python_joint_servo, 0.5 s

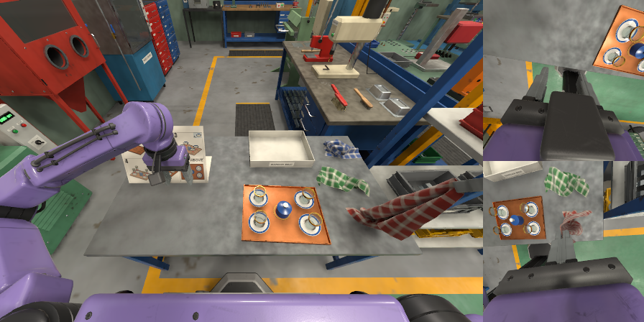R joints 146 116 75 106 33 143 -64, 345 -571 1182, 37 15 -92, 8 -99 -12, 2. L joints 86 58 111 124 -31 -134 117, 398 190 1132, 0 0 -100, -1 -100 0, 57. Torso joints 830. Base. Head 0 50. Camera 127 0 1541, 64 0 -77, 0 -100 0
right.servo_j([2.550, 2.016, 1.313, 1.845, 0.575, 2.497, -1.124])
right.gripper.move(0.002)
left.servo_j([1.509, 1.005, 1.937, 2.171, -0.544, -2.345, 2.046])
left.gripper.move(0.057)
torso.move(0.830)
base.move(0.000, 0.000, 0.000)
head.move(0.002, 0.872)

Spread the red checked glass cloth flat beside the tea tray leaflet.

right.servo_j([2.573, 1.829, 1.471, 1.714, 0.816, 2.524, -1.394])
